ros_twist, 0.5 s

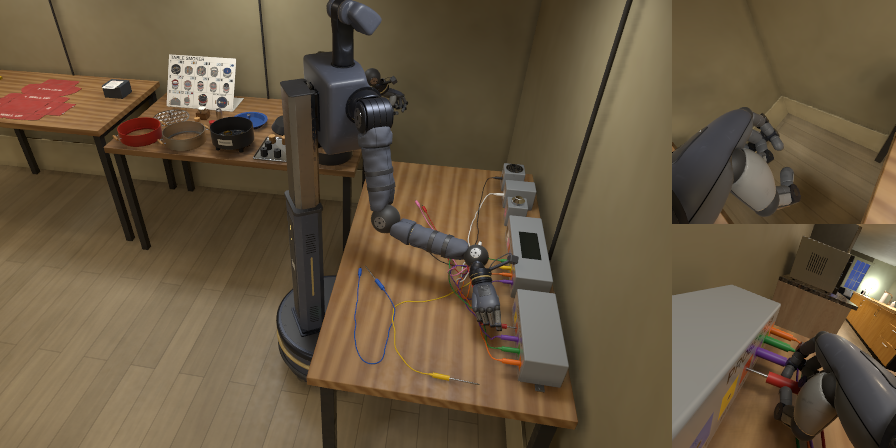R 248 -775 881, 12 -49 -86, -49 -79 37, 1, tips 14 35 106, 19 56 108, 6 45 63, -10 43 56, -22 42 51. L 438 351 1025, 14 -31 -94, -91 -42 0, 12, tips 17 -27 107, 17 -66 108, 6 -44 74, -10 -40 66, -21 -39 60. Base. Camera -515 -1591 2032, 25 76 -60, 95 -32 -1

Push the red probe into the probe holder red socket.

right_twist: {linear: {x: 0.036, y: -0.013, z: 0.002}, angular: {x: 0.00, y: 0.00, z: 0.00}}
right_gripper: {position: 0.000}
right_thumb: {thumb_x: 0.004, thumb_y: 0.011, thumb_z: -0.010}
right_index: {index_x: 0.003, index_y: -0.008, index_z: -0.010}
right_middle: {middle_x: 0.000, middle_y: 0.000, middle_z: 0.000}
right_ring: {ring_x: 0.000, ring_y: 0.000, ring_z: 0.000}
right_little: {little_x: 0.000, little_y: 0.000, little_z: 0.000}
left_twist: {linear: {x: -0.001, y: 0.001, z: -0.001}, angular: {x: 0.00, y: 0.00, z: 0.00}}
left_gripper: {position: 0.012}
left_thumb: {thumb_x: 0.000, thumb_y: 0.000, thumb_z: 0.000}
left_index: {index_x: 0.000, index_y: 0.000, index_z: 0.000}
left_middle: {middle_x: 0.000, middle_y: 0.000, middle_z: 0.000}
left_ring: {ring_x: 0.000, ring_y: 0.000, ring_z: 0.000}
left_little: {little_x: 0.000, little_y: 0.000, little_z: 0.000}
cmd_vel: {linear: {x: 0.000, y: 0.000}, angular: {z: 0.000}}
